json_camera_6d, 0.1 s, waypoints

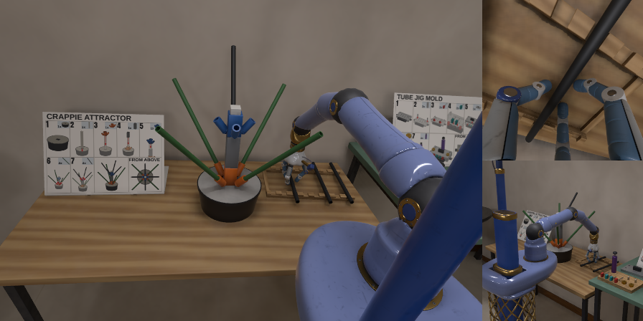R 210 78 1175, -8 84 54, -100 -6 -6, 38, tips 0 -27 146, 23 13 147, -23 14 146. Base. Camera 704, 8 -84 -53
{"arm": {"position": [0.210, 0.078, 1.175], "rotation": [0.017, 0.539, -0.842, -0.997, -0.060, -0.058], "gripper": 0.038, "thumb": [0.000, -0.027, 0.146], "index": [0.023, 0.013, 0.147], "middle": [-0.023, 0.014, 0.146]}, "base": [0.000, 0.000, 0.000]}

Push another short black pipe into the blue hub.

{"arm": {"position": [0.211, 0.079, 1.175], "rotation": [0.011, 0.532, -0.847, -0.996, -0.068, -0.056], "gripper": 0.009, "thumb": [0.000, -0.011, 0.146], "index": [0.016, 0.009, 0.147], "middle": [-0.016, 0.010, 0.146]}, "base": [0.000, -0.001, 0.000]}
